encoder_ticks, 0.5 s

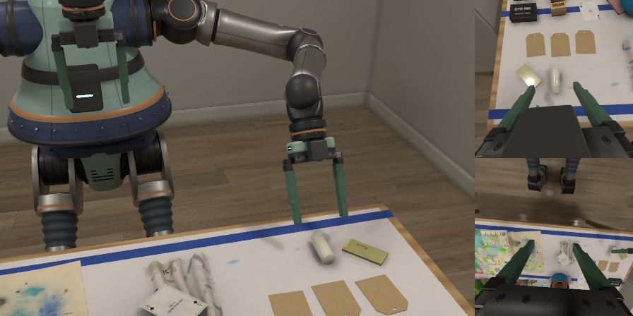R joints 114 1 -84 72 -69 103 -105, 408 42 293, 0 0 -100, 0 100 0, 80. L joints 41 72 -43 103 62 -63 30, 516 413 69, 53 1 -85, 4 -100 1, 80. Torso joints 260. Camera 1227 93 623, -85 19 -49, 23 97 -1
3347,2063,1095,2872,1268,3222,853,80,2510,2871,1557,3215,2751,1329,2391,80,260

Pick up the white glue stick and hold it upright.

3346,2064,1095,2873,1268,3221,853,80,2516,2863,1545,3211,2736,1339,2388,80,261
